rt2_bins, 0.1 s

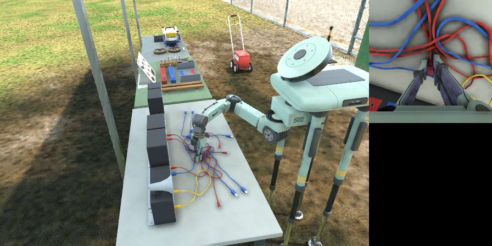R 673 -51 841, 13 9 -99, -56 83 0, 12. Base. Camera 821 1087 1808, -7 -85 -53, -99 12 -7

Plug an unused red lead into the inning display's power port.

0 128 128 128 128 128 128 255 128 128 128
